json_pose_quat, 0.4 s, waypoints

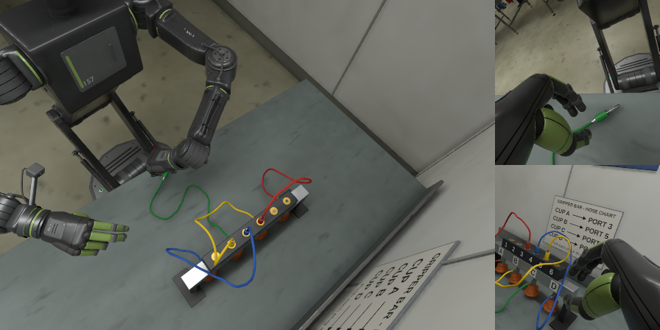R 502 -272 237, 47 53 -71, 78 14 61, 26, tips 15 26 125, 24 67 125, 7 67 125, -10 40 66, -21 39 59. L 394 -48 86, -1 4 -100, 92 39 1, 25, tips 15 -26 124, 23 -66 125, 6 -67 125, -10 -40 66, -22 -40 59. Base. Camera 782 -275 919, -22 44 -87, 76 64 12
{"right": {"position": [0.502, -0.272, 0.237], "rotation": [0.038, 0.535, 0.753, 0.381], "gripper": 0.026, "thumb": [0.015, 0.026, 0.125], "index": [0.024, 0.067, 0.125], "middle": [0.007, 0.067, 0.125], "ring": [-0.010, 0.040, 0.066], "little": [-0.021, 0.039, 0.059]}, "left": {"position": [0.394, -0.048, 0.086], "rotation": [0.014, -0.551, -0.834, -0.012], "gripper": 0.025, "thumb": [0.015, -0.026, 0.124], "index": [0.023, -0.066, 0.125], "middle": [0.006, -0.067, 0.125], "ring": [-0.010, -0.040, 0.066], "little": [-0.022, -0.040, 0.059]}, "base": [0.000, 0.000, 0.000]}

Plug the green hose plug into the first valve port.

{"right": {"thumb": [0.015, 0.026, 0.124], "middle": [0.007, 0.068, 0.125]}, "left": {"position": [0.375, -0.054, 0.016], "rotation": [0.016, -0.534, -0.845, -0.012], "gripper": 0.026, "little": [-0.021, -0.040, 0.059]}}
